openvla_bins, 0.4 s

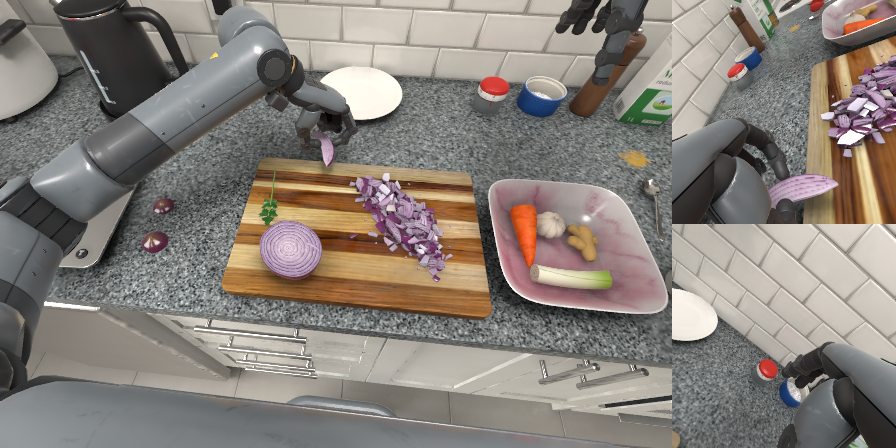R 317 -224 415, 0 55 84, 11 -83 55, 96, tips 17 -13 122, 29 106 123, 6 107 125, -18 107 121. L -17 -146 614, -1 63 77, -91 32 -27, 9, tips 17 -28 108, 25 -62 109, 6 -45 64, -14 -43 57. Camera 488, 0 -55 -84

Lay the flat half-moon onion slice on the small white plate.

128 128 128 128 128 128 255 128 128 128 128 128 128 128 128 128 128 128 128 143 87 156 128 98 82 0 128 128 128 128 128 128 128 128 128 128 128 127
